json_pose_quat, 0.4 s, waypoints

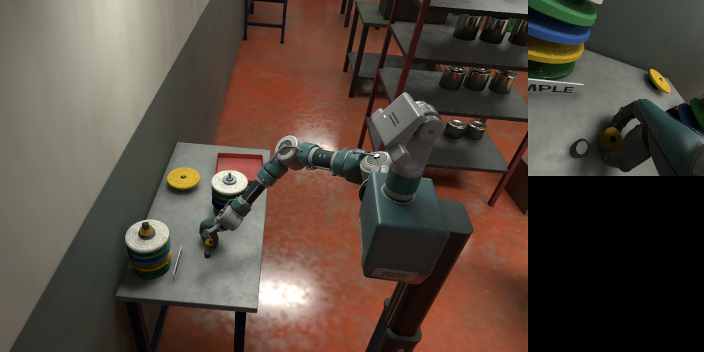R 595 -301 18, 1 0 -100, 79 -61 0, 36, tips 16 13 125, 24 64 126, 7 65 126, -10 43 55, -22 42 51. Base. Camera 321 766 1246, 6 -78 -63, -99 -12 6
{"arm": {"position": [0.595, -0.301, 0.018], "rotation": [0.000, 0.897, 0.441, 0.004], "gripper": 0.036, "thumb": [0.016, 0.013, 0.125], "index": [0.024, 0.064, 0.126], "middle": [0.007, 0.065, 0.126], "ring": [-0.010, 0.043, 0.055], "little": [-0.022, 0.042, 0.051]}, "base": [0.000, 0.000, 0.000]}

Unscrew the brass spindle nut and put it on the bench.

{"arm": {"position": [0.594, -0.300, 0.016], "rotation": [0.001, 0.897, 0.441, 0.004], "gripper": 0.044, "thumb": [0.016, 0.009, 0.125], "index": [0.024, 0.071, 0.126], "middle": [0.006, 0.072, 0.126], "ring": [-0.010, 0.042, 0.056]}}
